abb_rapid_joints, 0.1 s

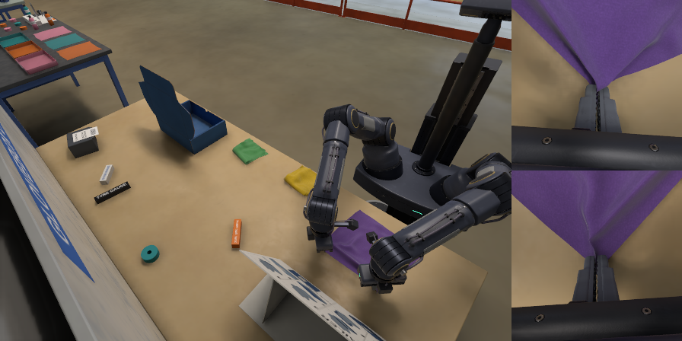R joints -5 55 10 58 -25 83 -109, 580 -135 822, -17 1 -99, 76 64 -12, 2. L joints -13 65 10 45 -26 88 -115, 600 56 822, -16 2 -99, -63 77 12, 2. Torso joints 389. Base. Camera 1071 62 1675, -52 -49 -70, -64 76 -6
T_ROB_R: MoveAbsJ [-5.0,54.9,10.0,58.1,-24.8,82.6,-109.3], vmax, fine, tool0;
T_ROB_R: g_MoveTo 1.9;
T_ROB_L: MoveAbsJ [-13.4,64.5,10.1,44.6,-25.6,88.3,-115.1], vmax, fine, tool0;
T_ROB_L: g_MoveTo 2.0;
Set_torso [388.8];
Set_base [0.0,0.0,0.0];

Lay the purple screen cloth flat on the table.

T_ROB_R: MoveAbsJ [-5.0,54.3,9.9,59.3,-25.2,81.1,-109.0], vmax, fine, tool0;
T_ROB_R: g_MoveTo 17.9;
T_ROB_L: MoveAbsJ [-13.2,64.2,10.2,45.3,-25.8,87.4,-115.5], vmax, fine, tool0;
T_ROB_L: g_MoveTo 17.0;
